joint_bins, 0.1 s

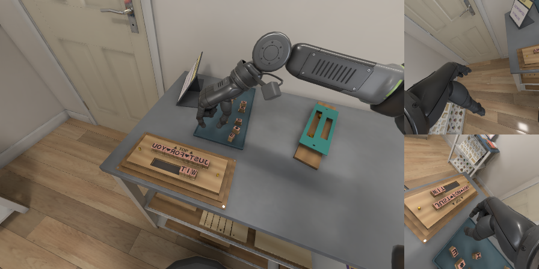R joints 119 49 -95 102 118 -61 -29, 505 -122 87, -1 0 -100, 21 98 0, 16, tips 15 25 125, 16 69 126, 6 44 74, -10 41 66, -22 39 60. L joints 25 113 33 118 111 -85 38, 385 334 276, 0 0 -100, -100 0 0, 96, tips 15 12 123, 21 -106 124, 4 -106 125, -13 -107 122, -28 -104 102. Torso joints 136. Base. Head -12 35. Camera 198 -17 405, 64 -17 -75, -20 -98 5

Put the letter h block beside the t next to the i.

132 131 122 130 110 134 160 43 128 128 128 128 128 128 128 128 128 128 128 128 128 128 128 128 128 128 128 128 128 128 255 128 128 128 128 128 128 128 128 128 128 128 128 128 128 128 128 128 128 128 128 128
